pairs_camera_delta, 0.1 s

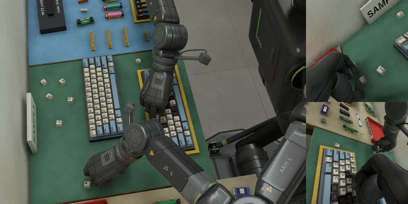R 24 29 1274, 1 58 82, -34 77 -54, 0, tips 21 44 80, 18 48 125, 6 44 74, -10 41 66, -23 39 60. L -123 194 1203, 1 58 82, 98 -16 11, 9, tips 18 -30 106, 18 -64 108, 7 -43 74, -10 -41 66, -21 -39 59. Base. Camera 1115, -1 -58 -82

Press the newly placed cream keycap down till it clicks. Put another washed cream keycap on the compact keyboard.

R: position x=+0 y=+8 z=+11 rotation rx=+0.0 ry=+0.0 rz=+0.0 thumb thumb_x=+0 thumb_y=+0 thumb_z=+0 index index_x=+0 index_y=+0 index_z=+0 middle middle_x=+0 middle_y=+0 middle_z=+0 ring ring_x=+0 ring_y=+0 ring_z=+0 little little_x=+0 little_y=+0 little_z=+0 | L: position x=+0 y=+9 z=+13 rotation rx=+0.0 ry=-0.1 rz=+0.0 grip=+1 thumb thumb_x=+0 thumb_y=+0 thumb_z=+0 index index_x=+0 index_y=+0 index_z=+0 middle middle_x=+0 middle_y=+0 middle_z=+0 ring ring_x=+0 ring_y=+0 ring_z=-1 little little_x=+0 little_y=+0 little_z=+0 | base forward=+0 left=+0 turn_left=+0.0
